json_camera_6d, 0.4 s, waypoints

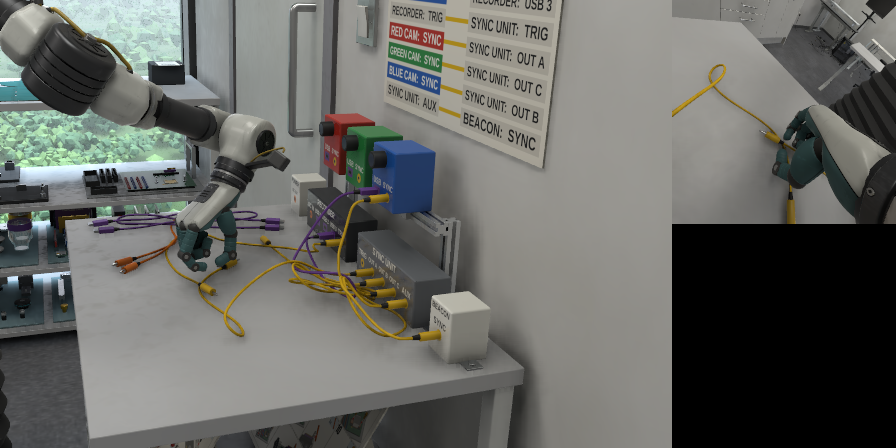R -197 74 1241, 6 97 22, -74 19 -64, 7, tips 18 31 107, 18 63 108, 6 43 74, -10 40 66, -22 39 59. Base. Camera 494, 3 -95 -31
{"arm": {"position": [-0.197, 0.074, 1.241], "rotation": [0.668, 0.123, -0.734, -0.742, 0.188, -0.644], "gripper": 0.007, "thumb": [0.018, 0.031, 0.107], "index": [0.018, 0.063, 0.108], "middle": [0.006, 0.043, 0.074], "ring": [-0.010, 0.040, 0.066], "little": [-0.022, 0.039, 0.059]}, "base": [0.000, 0.000, 0.000]}

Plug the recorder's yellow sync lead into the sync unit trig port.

{"arm": {"position": [-0.213, 0.097, 1.243], "rotation": [0.649, 0.162, -0.744, -0.760, 0.179, -0.624], "gripper": 0.007, "thumb": [0.018, 0.032, 0.107], "index": [0.018, 0.063, 0.108], "middle": [0.006, 0.044, 0.074], "ring": [-0.010, 0.040, 0.065], "little": [-0.021, 0.039, 0.059]}, "base": [0.000, 0.000, 0.000]}
